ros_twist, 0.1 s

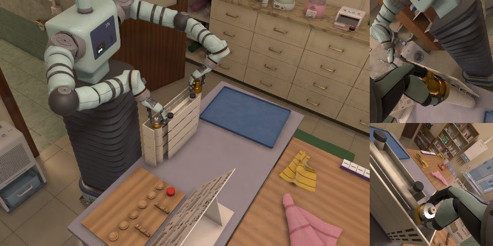R 414 -205 1097, 0 0 -100, 100 -9 0, 33, tips 8 18 104, 20 61 105, 6 64 105. L 493 81 1098, 0 0 -100, 62 78 0, 35, tips 13 -16 105, 20 -64 105, 5 -62 105. Base. Camera 821 -1034 1968, -23 68 -69, 93 36 4

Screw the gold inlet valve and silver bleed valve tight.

right_twist: {linear: {x: 0.003, y: -0.003, z: 0.000}, angular: {x: -0.01, y: -0.02, z: -1.18}}
right_gripper: {position: 0.018}
right_thumb: {thumb_x: 0.000, thumb_y: 0.000, thumb_z: 0.000}
right_index: {index_x: 0.000, index_y: 0.000, index_z: 0.000}
right_middle: {middle_x: 0.000, middle_y: 0.000, middle_z: 0.000}
left_twist: {linear: {x: 0.000, y: 0.000, z: 0.000}, angular: {x: 0.00, y: 0.00, z: 0.00}}
left_gripper: {position: 0.020}
left_thumb: {thumb_x: 0.000, thumb_y: 0.000, thumb_z: 0.000}
left_index: {index_x: 0.000, index_y: 0.000, index_z: 0.000}
left_middle: {middle_x: 0.000, middle_y: 0.000, middle_z: 0.000}
cmd_vel: {linear: {x: 0.000, y: 0.000}, angular: {z: 0.00}}
